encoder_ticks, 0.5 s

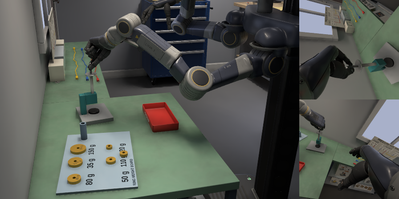R joints 40 98 -35 106 72 -107 58, 458 -136 313, 20 23 -95, 98 2 21, 96, tips 15 -12 123, 21 106 124, 4 106 125, -13 107 122, -28 104 102. L joints 21 86 -45 57 65 -71 -59, 722 138 210, 60 16 -78, -32 95 -4, 0, tips 15 -37 125, 16 -56 126, 7 -44 69, -10 -41 61, -22 -40 56. Torso joints 442. Base. Camera 546 1345 583, -3 -92 -39, -100 4 0
2499,3163,1654,3256,2872,826,2706,96,15,-12,123,21,106,124,4,106,125,-13,107,122,-28,104,102,2288,3023,1536,2695,2792,1244,1376,0,15,-37,125,16,-56,126,7,-44,69,-10,-41,61,-22,-40,56,442,0,0,2048

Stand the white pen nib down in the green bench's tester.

2499,3163,1655,3256,2872,826,2706,96,15,-12,123,21,106,124,4,106,125,-13,107,122,-28,104,102,2311,2952,1503,2741,2777,1291,1378,0,17,-42,124,17,-51,125,7,-44,69,-10,-41,62,-21,-40,56,442,0,0,2048
